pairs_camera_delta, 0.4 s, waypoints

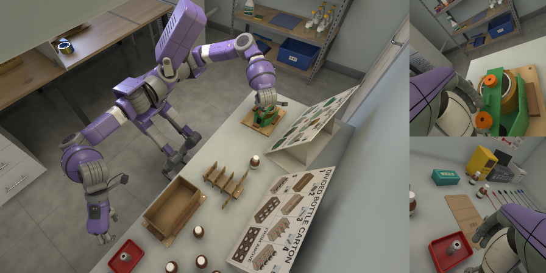R -305 304 730, 3 59 81, -3 81 -59, 40, tips 15 20 125, 23 74 125, 6 74 125, -10 40 66. L 287 -129 1111, 3 59 81, -13 80 -58, 33, tips 15 -23 124, 24 -71 125, 7 -70 125, -10 -40 66. Base. Camera 935, -3 -59 -81

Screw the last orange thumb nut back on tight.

R: position x=+0 y=+0 z=+0 thumb thumb_x=+0 thumb_y=+0 thumb_z=+0 index index_x=+0 index_y=+0 index_z=+0 middle middle_x=+0 middle_y=-1 middle_z=+0 ring ring_x=+0 ring_y=+0 ring_z=+0 | L: position x=+0 y=+6 z=+8 rotation rx=-0.2 ry=-8.3 rz=-11.1 grip=+1 thumb thumb_x=+0 thumb_y=+0 thumb_z=+0 ring ring_x=+0 ring_y=+0 ring_z=-1
